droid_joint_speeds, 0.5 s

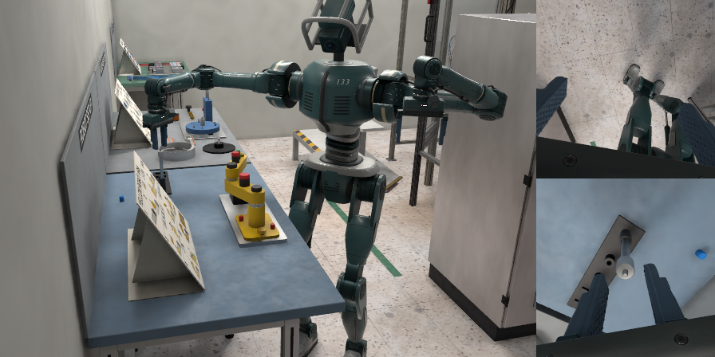R joints 97 78 -95 85 -89 92 -83, 433 -512 1040, 0 0 -100, 100 0 0, 36. L joints 114 87 -84 120 -73 115 -123, 311 390 1168, 0 0 -100, 34 -94 0, 110. Torso joints 453. Base. Camera 1828 779 1608, -80 -48 -35, -51 86 0

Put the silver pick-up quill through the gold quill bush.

[-0.10, 0.00, -0.03, 0.00, -0.01, -0.14, 0.00, 0.67, 0.00, 0.00, 0.00, 0.00, 0.00, 0.00, 0.00, 0.00, 0.000, 0.000, 0.000, 0.000]
